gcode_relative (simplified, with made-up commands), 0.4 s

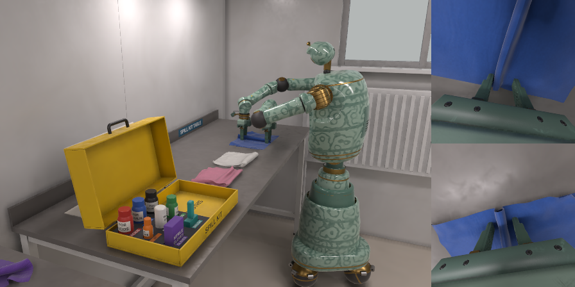R 553 41 14, 1 0 -100, -1 -100 0, 40. L 394 42 14, 1 0 -100, 1 -100 0, 41. Base. Camera -260 2138 667, 41 -86 -30, -90 -43 -1

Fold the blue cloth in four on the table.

T1 G91 G1 X-0.7 Y2.5 Z0.0 A0.3 B0.0 C-0.2 S29.9
T2 G91 G1 X0.2 Y2.2 Z0.0 A0.1 B-0.1 C-0.1 S29.8
